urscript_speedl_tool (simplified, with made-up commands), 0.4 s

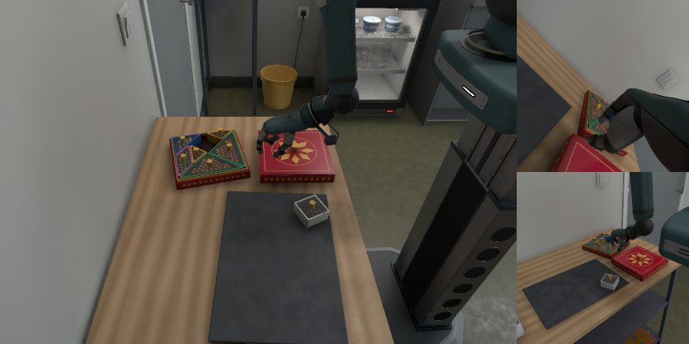R 39 617 762, -28 96 8, -96 -29 3, 15, tips 16 26 125, 15 68 126, 6 43 74. Base. Camera 1564, 1 67 74, 100 -2 0

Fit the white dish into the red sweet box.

speedl(in_tool([0.170, -0.142, -0.041, 0.22, -0.02, -0.63]), a=5)
rq_move(216)
set_thumb([0.000, 0.000, 0.000])
set_index([0.000, 0.000, 0.000])
set_middle([0.000, 0.000, 0.000])
set_base([0.000, 0.000, 0.000])
